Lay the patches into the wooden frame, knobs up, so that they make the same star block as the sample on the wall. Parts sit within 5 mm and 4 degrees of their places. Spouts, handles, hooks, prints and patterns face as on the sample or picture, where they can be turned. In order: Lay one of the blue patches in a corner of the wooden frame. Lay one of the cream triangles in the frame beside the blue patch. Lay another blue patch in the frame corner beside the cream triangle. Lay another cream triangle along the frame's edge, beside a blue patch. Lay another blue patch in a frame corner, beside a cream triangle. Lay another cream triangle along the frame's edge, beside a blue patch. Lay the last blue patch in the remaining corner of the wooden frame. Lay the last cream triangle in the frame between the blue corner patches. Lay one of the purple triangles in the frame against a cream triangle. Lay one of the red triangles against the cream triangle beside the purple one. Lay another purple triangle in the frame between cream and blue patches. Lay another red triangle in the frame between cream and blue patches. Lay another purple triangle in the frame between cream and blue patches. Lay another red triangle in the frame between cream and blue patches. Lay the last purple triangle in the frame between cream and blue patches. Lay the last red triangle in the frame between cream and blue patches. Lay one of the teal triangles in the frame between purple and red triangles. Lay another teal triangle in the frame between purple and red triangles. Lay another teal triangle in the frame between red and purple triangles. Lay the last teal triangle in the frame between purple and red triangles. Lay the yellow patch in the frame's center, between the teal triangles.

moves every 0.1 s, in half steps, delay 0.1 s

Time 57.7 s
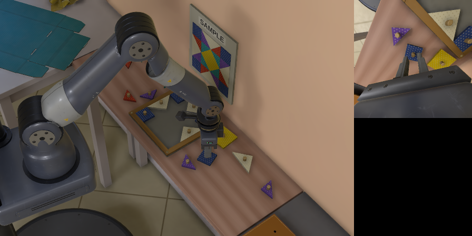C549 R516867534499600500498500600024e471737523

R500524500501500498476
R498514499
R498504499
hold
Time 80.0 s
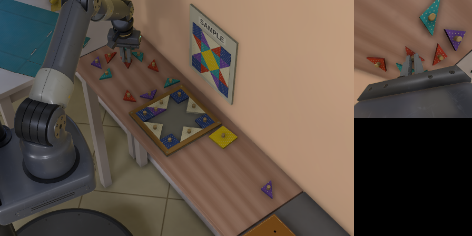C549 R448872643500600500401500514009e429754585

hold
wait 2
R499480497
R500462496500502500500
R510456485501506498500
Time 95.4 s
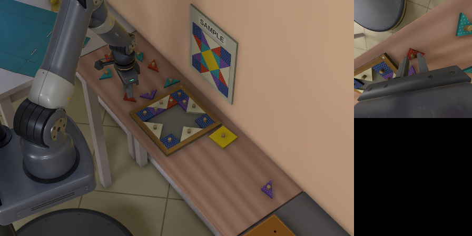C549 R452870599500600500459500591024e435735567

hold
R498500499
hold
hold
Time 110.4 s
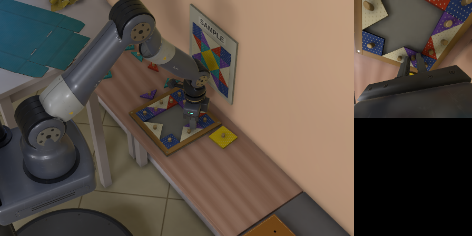C549 R507870565499600499525501597019e466740543

R492466514500494500500
R483470532500486500505
R474480552500478500500
R467486569500474500500
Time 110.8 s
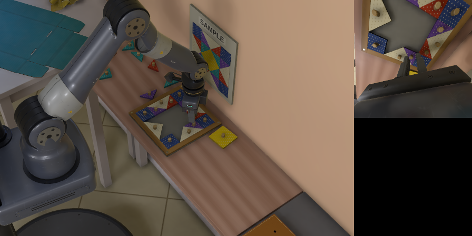C549 R505864569499600499520501598024e463737543

R459492578500472500500
R454494585501472498500
R454496589503472499500
R455498587502472501500
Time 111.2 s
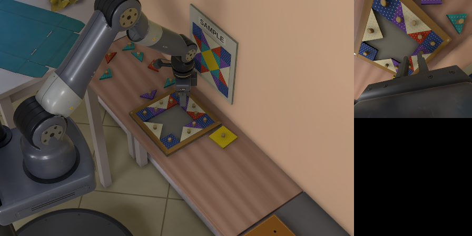C549 R497862586500600499500501600024e457737552

R456500586500472500500
R455500587500472500500
R455498587503472499500
R456500586503472499500
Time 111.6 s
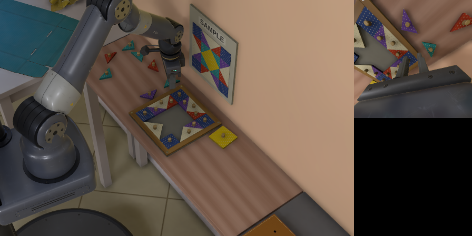C549 R488862606500600499478501598024e451741563

R456502586502472501500
R456504586500472500500
R460506579501472498500
R465508568503474499500
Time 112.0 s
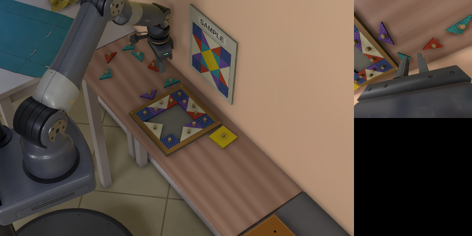C549 R478863625500600499458501591024e445747573

R473508547502478501500
R484506530502482501500
R493502512502490501500
R497500501
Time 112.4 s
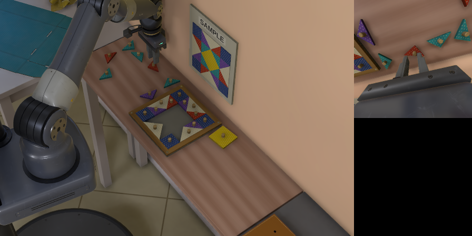C549 R472865637500600500442500581024e441753579

hold
hold
R501514498
R501528498
R499530497
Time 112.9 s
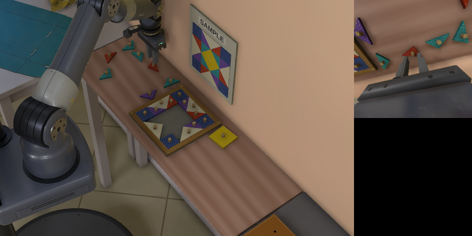C549 R472866638500600500441500581024e442754579

R499522497500500500476
R499512497
R499504497
hold
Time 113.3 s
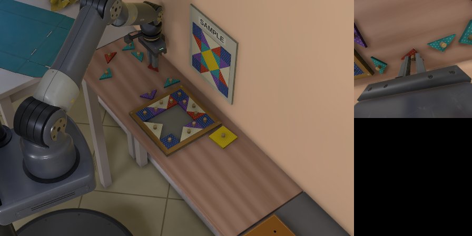C549 R472872637500600500441500581012e442758581

hold
hold
hold
hold
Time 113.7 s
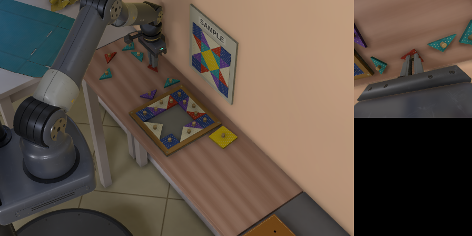C549 R472872637500600500441500581009e442758581

R498480499
R500462496
R504456482501502498500
R510462461500506500500
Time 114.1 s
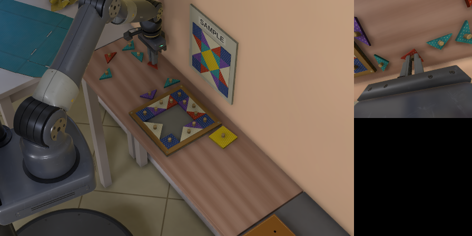C549 R472867637500600500442500581009e442755579

R516470440500510500500
R521480421500510500500
R525488407500510500500
R526494401500512500500
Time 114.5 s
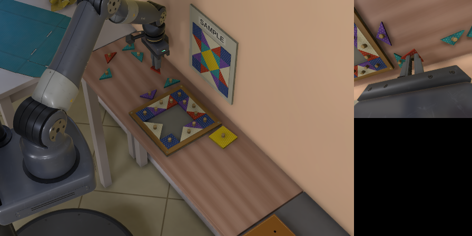C549 R476861623500600500447500585009e443745572

R526498401500512500500
R526498401497510501500
R527498399497510501500
R526498398500510500500
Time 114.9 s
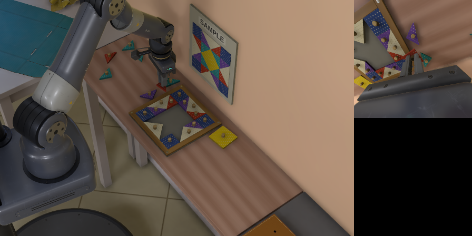C549 R482861601500600500455500589009e447737561

R526500398500510500500
R527500399498512499500
R529504400498512499500
R526506401500510500500
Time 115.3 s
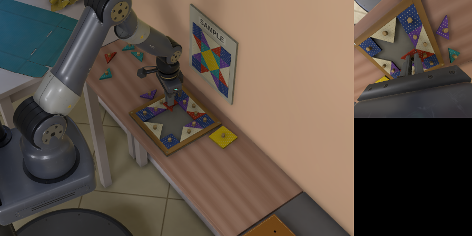C549 R488861579500600500463500593009e452732550

R524506409500510500500
R521506421500512500500
R515508441498510499500
R510506461498506499500
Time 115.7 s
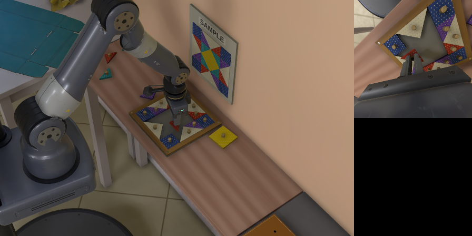C549 R493863560499600501471499596009e457730540

R503504480
hold
hold
hold
hold
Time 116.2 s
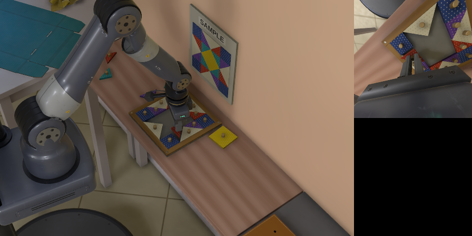C549 R494864557500600500472500596009e459731538

R500508500
R500518500
R498520499
R498518499
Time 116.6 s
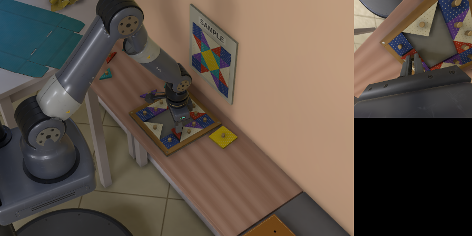C549 R494866557500600500472500596009e460732539

R498514499
R500508500
R500506496
R501504491
